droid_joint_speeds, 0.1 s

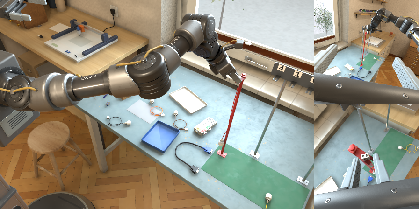R joints 136 70 -127 67 -74 -22 137, 518 -802 517, 35 -58 -74, -86 -51 0, 26. L joints 94 30 -51 142 -46 -22 -57, 371 -40 698, 25 -97 -7, -97 -24 -9, 110. Torso joints 887. Camera -309 -861 1105, 66 31 -68, 42 -91 0

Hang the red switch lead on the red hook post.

[0.05, 0.00, 0.02, 0.06, -0.09, -0.03, 0.05, 0.77, 0.00, 0.00, 0.00, 0.00, 0.00, 0.00, 0.01, 0.00, 0.000]
